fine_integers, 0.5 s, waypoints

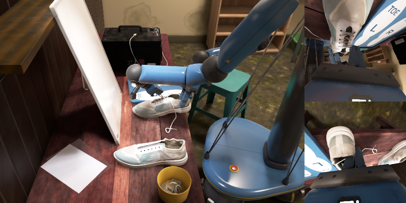R 383 72 58, 24 38 -89, -58 79 18, 9. L 495 70 102, -31 -61 -73, 66 -69 30, 0. Base. Camera 239 1090 825, 22 -77 -60, -96 -28 1
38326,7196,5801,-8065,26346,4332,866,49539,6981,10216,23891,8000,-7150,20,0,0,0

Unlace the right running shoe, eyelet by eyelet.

38238,7148,5382,-8092,26371,4280,0,49654,6978,10180,23884,8001,-7132,1920,0,-7,-2
